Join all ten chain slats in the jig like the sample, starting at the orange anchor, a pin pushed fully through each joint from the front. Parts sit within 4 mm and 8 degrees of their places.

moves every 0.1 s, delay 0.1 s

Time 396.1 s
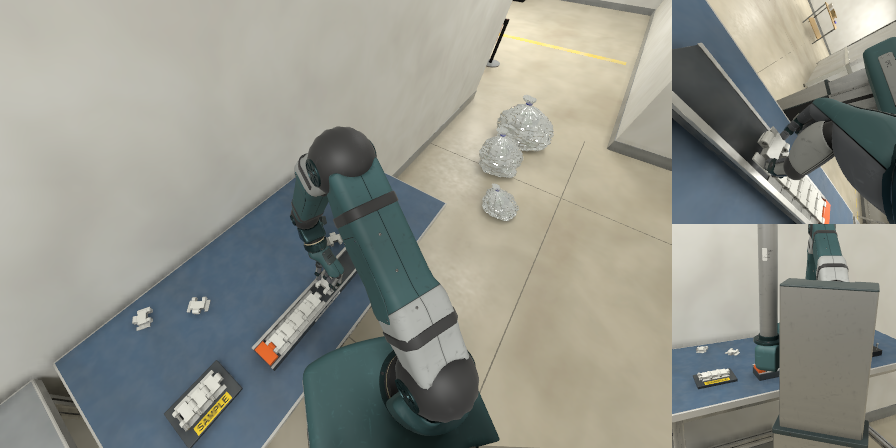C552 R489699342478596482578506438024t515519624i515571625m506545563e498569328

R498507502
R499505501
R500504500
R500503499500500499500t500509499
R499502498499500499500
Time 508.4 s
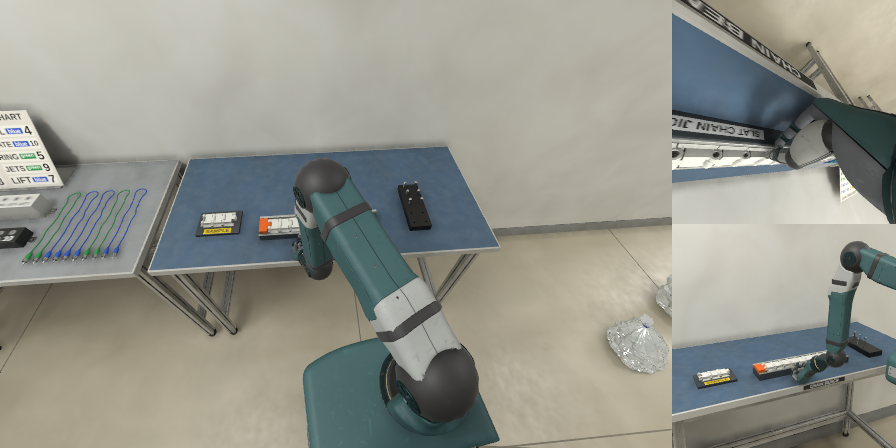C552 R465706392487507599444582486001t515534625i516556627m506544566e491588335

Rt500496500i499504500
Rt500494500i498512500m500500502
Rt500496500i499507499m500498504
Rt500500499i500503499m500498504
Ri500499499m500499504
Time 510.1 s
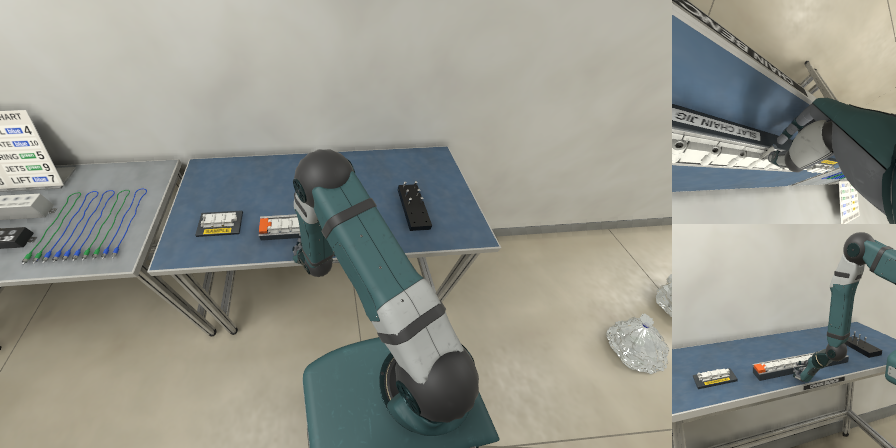C552 R466702388482521596460588474007t515531625i515563626m506544574e493578331

R501498506498500497500
R499500509501501501500
R500499509503501502500
R500498509502501502500
R500498509501501501500
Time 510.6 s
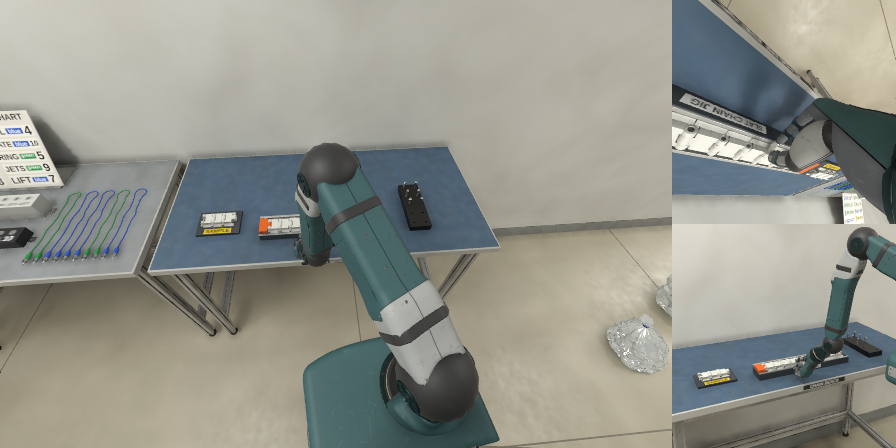C552 R466702392483520596461588475007t515531625i515563626m506544574e494578332

R500499509
R500499507500500499500
R500500504
hold
hold
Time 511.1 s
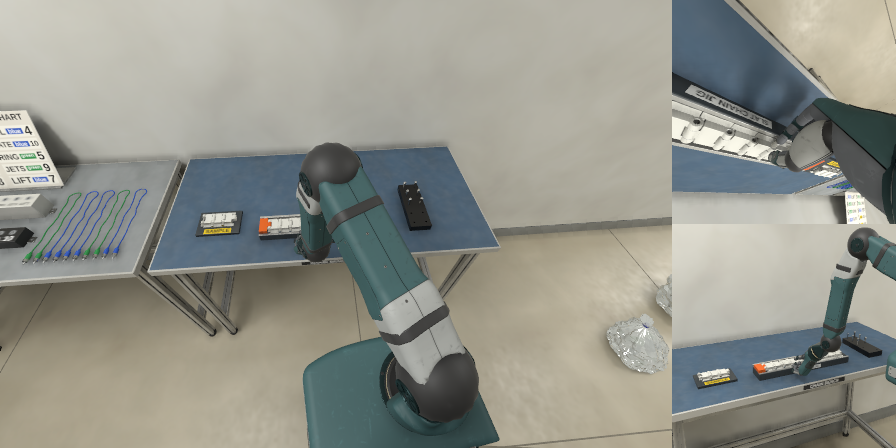C552 R466701395483520597461589475006t515531625i515562625m506544574e494578332

hold
hold
Ri500501500
R500497499t500492500i500510500
R500488493501499500500i500512500
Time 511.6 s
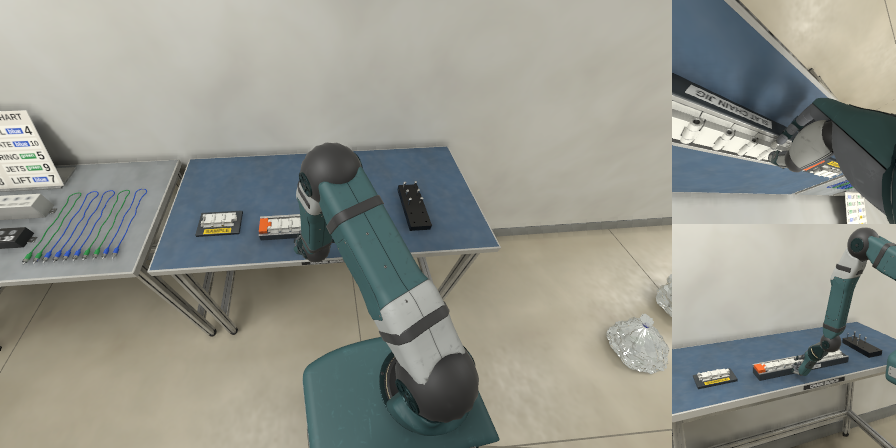C552 R466701395483520597461589475009t515530625i515564625m506544574e494578332

R505480490499503503500i500508500
R516474497493516512500i500502500
R529474508488529521500i500499500
R544479519486538526500
R556484525486543528500i500499500
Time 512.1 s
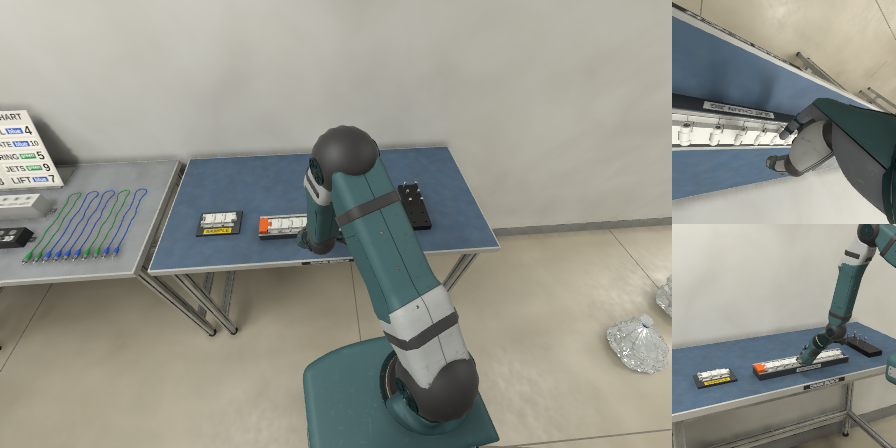C552 R479690396511533594432571483019t515523625i516571625m506544574e503566328

R563489529487545529500
R566492530489546529500
R569493531491546529500
R572495531492547529500
R573497531494546530500
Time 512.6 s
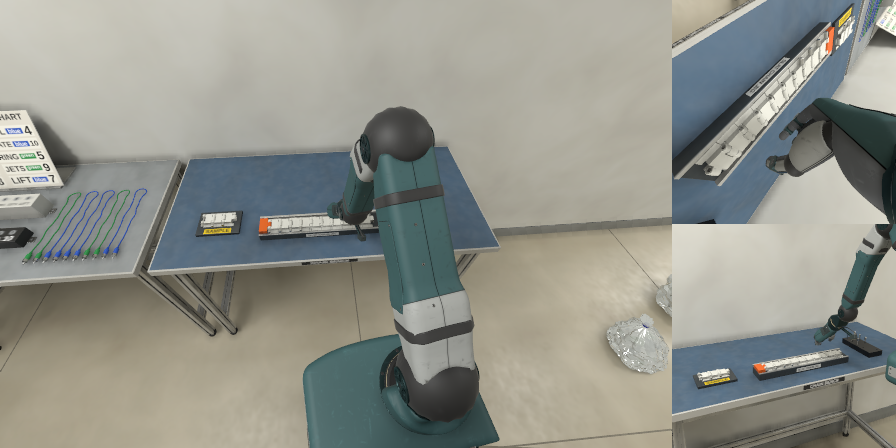C552 R515687410549567555414528543019t515523625i516571625m506544574e521563331

R573499531496546530500
R574501531498546530500
R574503529500546530500
R571505527502544529500
R564507524503541527500
